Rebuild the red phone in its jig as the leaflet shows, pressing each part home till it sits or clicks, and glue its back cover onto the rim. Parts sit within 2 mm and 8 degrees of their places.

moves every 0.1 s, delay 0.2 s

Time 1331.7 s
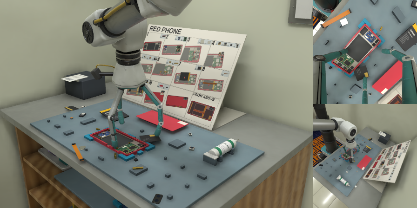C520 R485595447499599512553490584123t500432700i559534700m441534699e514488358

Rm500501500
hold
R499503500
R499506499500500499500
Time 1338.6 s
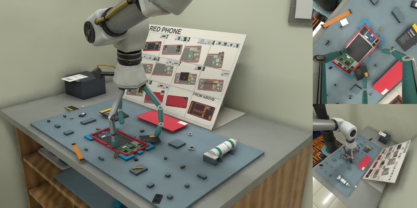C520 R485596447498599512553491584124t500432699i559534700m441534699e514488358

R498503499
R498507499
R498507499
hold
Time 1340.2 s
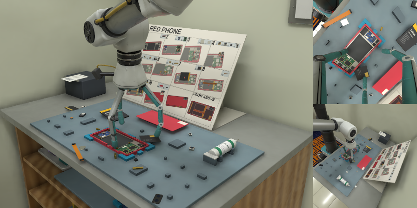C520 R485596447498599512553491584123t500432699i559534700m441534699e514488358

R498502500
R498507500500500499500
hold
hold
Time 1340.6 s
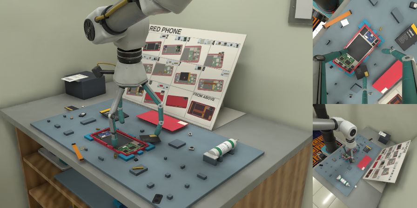C520 R485595447497599512553491584124t500432699i559534700m441534699e514488357

R499499499
R499496499
R499495499500500500500
R498497500
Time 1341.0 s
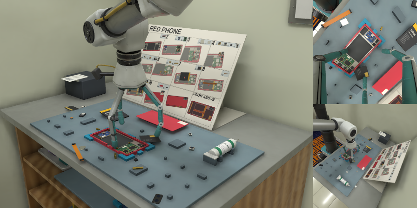C520 R485596447498599512553491584124t500432699i559534700m441534699e514488358

R498502500
R498506500
R498507500
R498504499
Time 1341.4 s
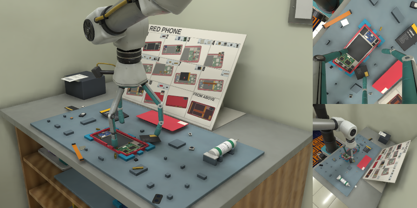C520 R485595447498599512553491584124t500431699i559534700m441534699e514488357

R498499499
R499495499
R499495500
hold
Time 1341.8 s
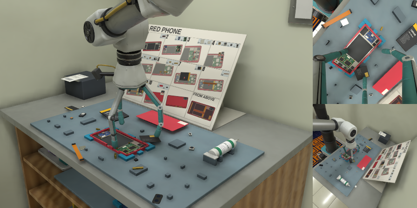C520 R485596447498599512553491584123t500432699i559534700m441534699e514488358

R498503500
R498506500
R498507499
hold
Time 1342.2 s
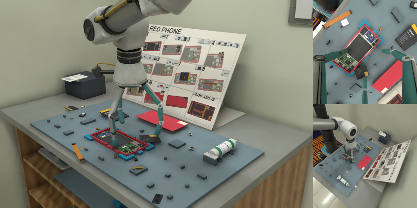C520 R485595447498599512553491584124t500432699i559534700m441534699e514488357

R499499499e501496503
R499496499
R499495500
hold
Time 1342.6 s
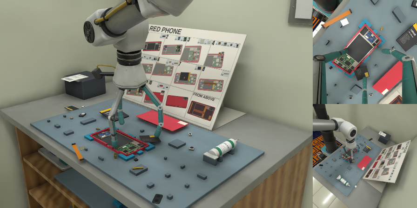C520 R485596447498599512553491584124t500432699i559534700m441534699e514488358

R498502499
R498507499
hold
hold
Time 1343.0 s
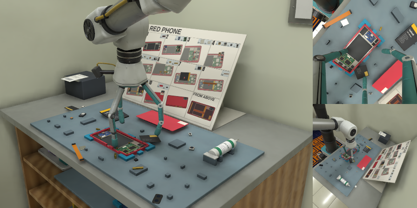C520 R486595447498599512553491584124t500432699i559534700m441534699e514487358

R498499500
R499495500
hold
hold
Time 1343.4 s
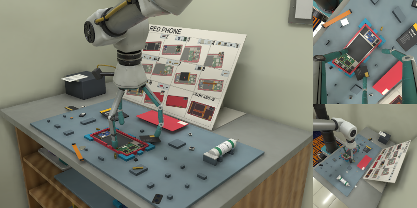C520 R485596447498599512553491584123t500432699i559534700m441534699e514488358

hold
hold
R498504500
R498507499
hold
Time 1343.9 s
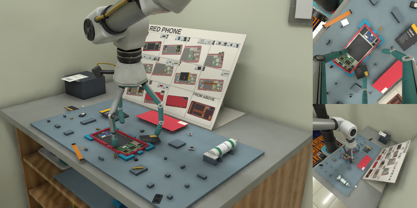C520 R486594447498599512553491584124t500432699i559534700m441534699e514487358

hold
R499499500
R499495500
hold
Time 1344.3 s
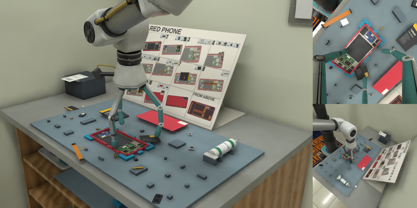C520 R485596447498599512553491584124t500432699i559534700m441534699e514488358

hold
R498502499
R498506499
R498507499
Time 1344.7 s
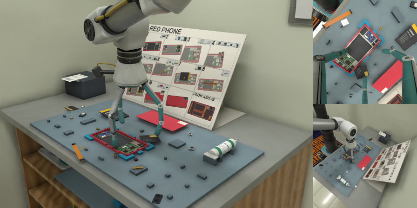C520 R486595447498599512553491584124t500431699i559534700m441534699e514487358

hold
R498499500
R499495500
hold
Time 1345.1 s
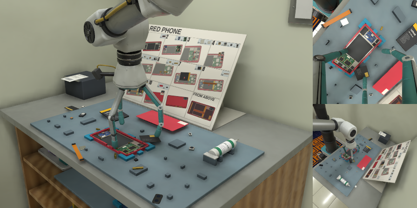C520 R485596447498599512553491584124t500432699i559534700m441534699e514488358

hold
R498502499
R498506499
R498507499
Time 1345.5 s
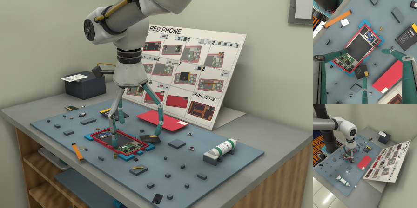C520 R486595447498599512553491584124t500431699i559534700m441534699e514488357

R498504500
R498499500
R498495500
hold
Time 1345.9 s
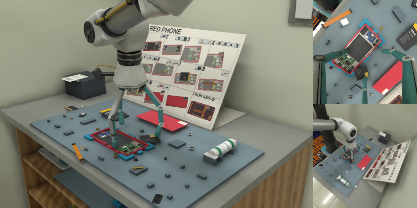C520 R485596447498599512553491584124t500432699i559534700m441534699e514488358

hold
R499503499
R499506500
R499507499
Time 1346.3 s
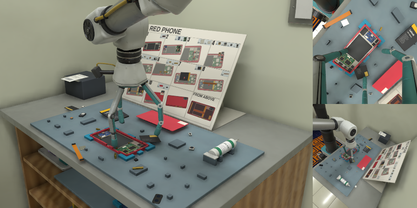C520 R485595447498599512553491584124t500431699i559534700m441534699e514488357

R498504500
R498499499
R498495499e502495502
hold
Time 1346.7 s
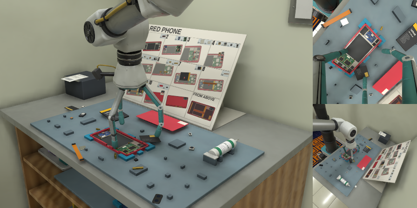C520 R486596447498599512553491584124t500431699i559534700m441534699e513488358

R499497500
R498503500
R498507500
R498507499
